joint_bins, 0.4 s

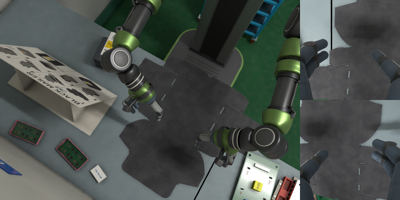R joints -5 23 63 56 -75 80, 642 -51 942, 21 25 -94, 3 -97 -25, 77, tips 0 -48 146, 12 46 147, -12 46 147. L joints 8 22 65 47 -84 70, 649 202 934, 26 -10 -96, -5 -100 9, 76, tips 0 47 145, 12 -46 147, -12 -46 147. Torso joints 790. Base. Camera 853 77 1812, -28 -15 -95, -51 86 1

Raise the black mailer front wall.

128 128 127 128 129 127 156 128 128 128 128 128 128 128 128 128 128 128 127 128 128 127 155 128 128 128 128 128 128 128 128 128 100 128 128 128
